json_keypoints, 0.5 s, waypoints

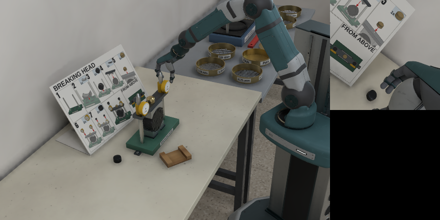R 199 -574 117, 1 1 -100, 19 -98 -1, 44, tips 15 17 124, 21 76 126, 4 76 125. Base. Camera 1176 681 1013, -51 -66 -56, -77 63 -5
{"arm": {"points": [197.0, -575.3, 236.6, 192.7, -542.7, 116.9, 204.7, -605.5, 116.4], "thumb": [15.1, 17.3, 124.3], "index": [21.3, 76.3, 125.8], "middle": [4.3, 76.2, 125.1]}, "base": [0.0, 0.0, 0.000]}

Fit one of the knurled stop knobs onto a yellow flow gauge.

{"arm": {"points": [200.3, -629.5, 166.7, 194.3, -597.6, 46.7, 206.7, -660.7, 46.6], "thumb": [14.5, 17.0, 124.3], "index": [21.3, 75.8, 125.3], "middle": [3.9, 75.9, 125.1]}}
